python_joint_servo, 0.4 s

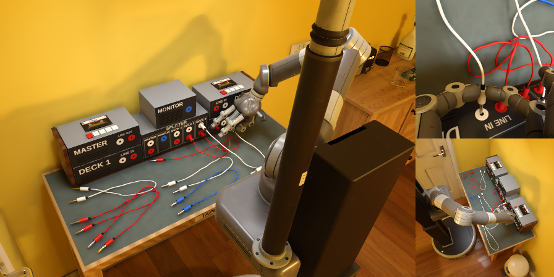R joints 69 61 46 96 -35 51 -124, 568 -229 60, 15 40 -90, 0 92 40, 5, tips 0 -18 159, 30 95 176, 0 11 160, -30 94 176. Torso joints 803. Camera -363 570 996, 63 -45 -63, -55 -83 4
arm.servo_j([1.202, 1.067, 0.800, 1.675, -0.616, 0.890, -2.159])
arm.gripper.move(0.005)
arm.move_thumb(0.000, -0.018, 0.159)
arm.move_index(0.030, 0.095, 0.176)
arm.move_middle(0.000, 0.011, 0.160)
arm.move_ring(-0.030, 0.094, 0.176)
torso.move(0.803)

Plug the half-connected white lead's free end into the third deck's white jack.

arm.servo_j([1.195, 1.076, 0.797, 1.669, -0.617, 0.883, -2.156])
arm.gripper.move(0.000)
arm.move_thumb(0.000, -0.008, 0.153)
arm.move_index(0.030, 0.093, 0.177)
arm.move_middle(0.000, -0.005, 0.150)
arm.move_ring(-0.030, 0.093, 0.177)
